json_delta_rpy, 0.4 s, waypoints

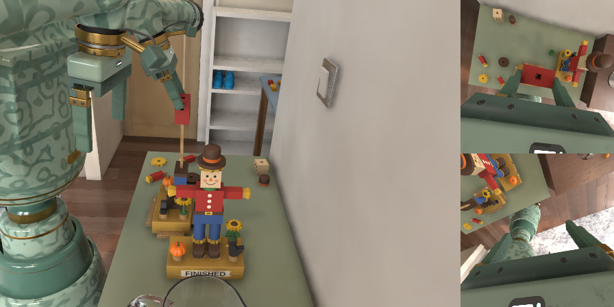R 361 -243 394, -9 0 -100, 0 -100 0, 110. L 412 48 346, 40 7 -91, 18 -98 0, 60. Base. Camera 604 -717 635, -7 88 -48, 99 12 8

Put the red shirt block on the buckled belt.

{"right": {"position": {"x": -0.1, "y": 0.2, "z": 0.3}}, "left": {"position": {"x": 0.2, "y": -0.2, "z": -28.2}, "rotation": {"roll": -0.1, "pitch": -0.1, "yaw": 0.0}, "grip": 0.48}, "base": {"forward": 0.0, "left": -0.1, "turn_left": 0.0}}
